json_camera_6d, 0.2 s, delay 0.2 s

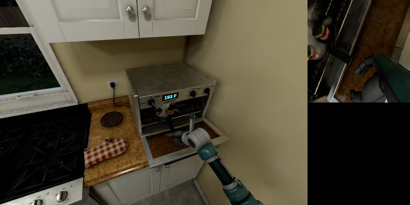R 95 190 674, -78 16 60, 63 22 75, 40, tips 15 19 124, 23 74 125, 6 74 125, -10 40 66, -21 39 59. Base. Head -14 37. Camera 1616, 0 -79 -61
{"arm": {"position": [0.095, 0.190, 0.674], "rotation": [0.014, -0.962, 0.274, 0.625, 0.222, 0.748], "gripper": 0.040, "thumb": [0.015, 0.019, 0.124], "index": [0.023, 0.074, 0.125], "middle": [0.006, 0.074, 0.125], "ring": [-0.010, 0.040, 0.066], "little": [-0.021, 0.039, 0.059]}, "base": [0.000, 0.000, 0.000], "head": [-0.248, 0.651]}

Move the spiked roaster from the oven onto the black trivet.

{"arm": {"position": [0.088, 0.194, 0.671], "rotation": [-0.025, -0.892, 0.452, 0.423, 0.401, 0.813], "gripper": 0.040, "thumb": [0.015, 0.020, 0.124], "index": [0.023, 0.074, 0.125], "middle": [0.006, 0.074, 0.125], "ring": [-0.010, 0.040, 0.066], "little": [-0.021, 0.039, 0.059]}, "base": [0.000, 0.000, 0.000], "head": [-0.247, 0.651]}
